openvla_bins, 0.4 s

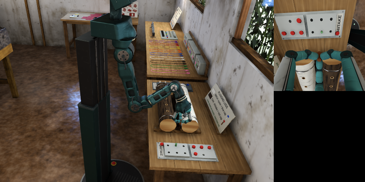R 270 193 1426, -4 86 51, -83 -31 46, 7, tips 0 -12 135, 10 6 136, -10 6 136. Base. Camera 1063, 5 -86 -51

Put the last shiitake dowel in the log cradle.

106 89 187 131 83 101 0 128 128 128 128 128 128 128 128 128 128 128 128
